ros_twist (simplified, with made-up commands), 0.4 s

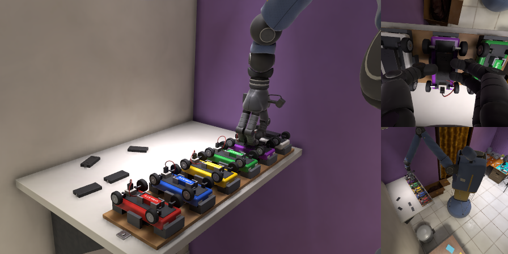R 112 -880 866, 0 -1 -100, 64 77 -1, 24, tips 0 -26 158, 15 21 160, -15 21 160. Base. Camera 356 109 1231, -4 -95 -31, -100 3 3

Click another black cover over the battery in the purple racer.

twist: {linear: {x: -0.001, y: -0.001, z: -0.008}, angular: {x: 0.00, y: 0.00, z: 0.00}}
gripper: {position: 0.010}
thumb: {thumb_x: 0.000, thumb_y: -0.002, thumb_z: 0.003}
index: {index_x: 0.000, index_y: 0.000, index_z: 0.000}
middle: {middle_x: 0.000, middle_y: -0.003, middle_z: -0.001}
cmd_vel: {linear: {x: 0.000, y: 0.000}, angular: {z: 0.000}}
